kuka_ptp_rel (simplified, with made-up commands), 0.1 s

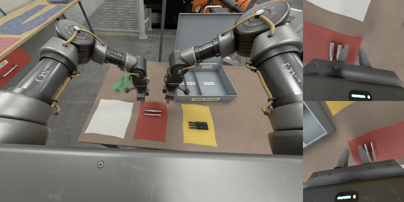R joints 101 7 -128 100 -53 5 103, 489 -95 926, -1 0 -100, -98 20 1, 30. L joints 94 4 -125 91 -55 3 87, 501 78 886, 0 1 -100, 100 0 0, 31. Torso joints 812. Base. Head 2 58. Camera 119 2 1493, 53 2 -85, 4 -100 0

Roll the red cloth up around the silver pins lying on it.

R: PTP_REL {A1 -1.53, A2 -0.49, A3 0.52, A4 -2.01, A5 -0.61, A6 -0.11, A7 -2.74}
L: PTP_REL {A1 -0.21, A2 -0.41, A3 -0.26, A4 -1.11, A5 0.13, A6 0.70, A7 -1.21}
SET_torso({t1 -3.1})
